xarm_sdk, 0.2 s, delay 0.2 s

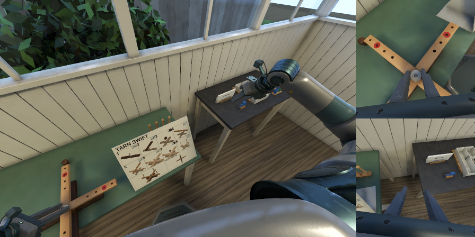R 533 -478 360, 49 -5 -87, -9 -100 0, 50. L 333 489 82, 43 -26 -87, -51 -86 0, 31. Base. Head -16 50. Camera 127 -22 806, 62 -18 -76, -27 -96 0
right.set_servo_cartesian([533.1, -478.1, 360.0, 179.7, -29.7, -4.9])
right.set_gripper_position(330)
left.set_servo_cartesian([333.0, 489.1, 82.0, 179.9, -30.0, -30.7])
left.set_gripper_position(208)
base.move(0.0, 0.0, 0.0)
head.move(-15.9, 49.5)

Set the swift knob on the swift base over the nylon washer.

right.set_servo_cartesian([533.3, -478.1, 359.9, 179.7, -29.7, -5.0])
left.set_servo_cartesian([332.9, 488.9, 91.6, 180.0, -30.0, -30.7])
left.set_gripper_position(303)
